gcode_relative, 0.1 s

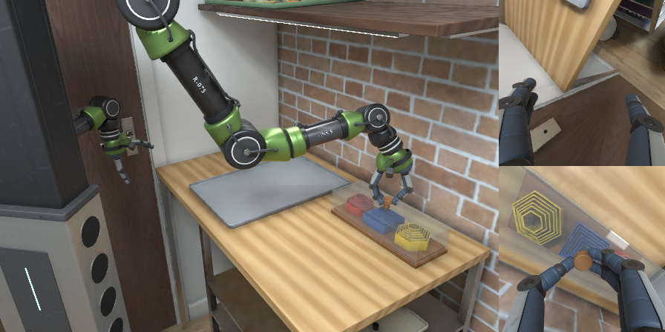R 308 -744 106, 0 3 -100, 14 99 3, 17, tips 0 -18 144, 12 17 146, -12 16 146. L 457 78 100, 53 -27 -80, -76 27 -60, 126, tips 0 75 145, 12 -74 147, -12 -74 147. Base. Camera -713 -603 682, 88 21 -43, 21 -98 -4

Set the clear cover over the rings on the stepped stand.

T1 G91 G1 X0.0 Y0.0 Z0.0 A0.0 B0.0 C0.0 S2.3
